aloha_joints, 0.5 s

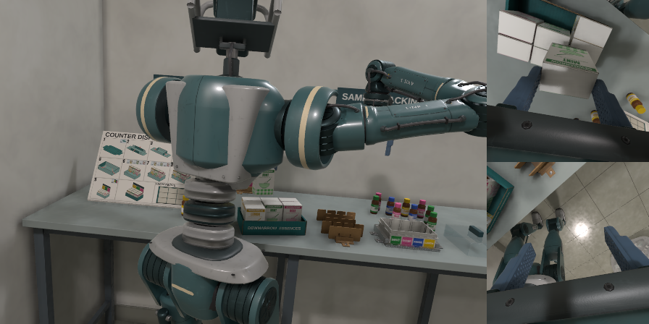R joints 127 72 -101 126 -66 104 -125, 320 -290 343, -1 0 -100, 0 -100 0, 90. L joints 98 26 -94 114 97 -87 -50, 367 48 223, -2 -1 -100, -69 73 0, 66. Torso joints 483. Base. Camera -669 -433 482, 86 47 -21, 49 -87 7
[1.705, 0.458, -1.636, 1.985, 1.694, -1.510, -0.865, 0.60, 2.222, 1.265, -1.757, 2.199, -1.145, 1.807, -2.173, 0.82, 0.483, 0.000, 0.000, 0.000]

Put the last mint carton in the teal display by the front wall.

[1.705, 0.460, -1.636, 1.986, 1.693, -1.509, -0.865, 0.59, 2.222, 1.263, -1.757, 2.198, -1.145, 1.807, -2.173, 0.82, 0.483, 0.015, 0.003, -0.089]
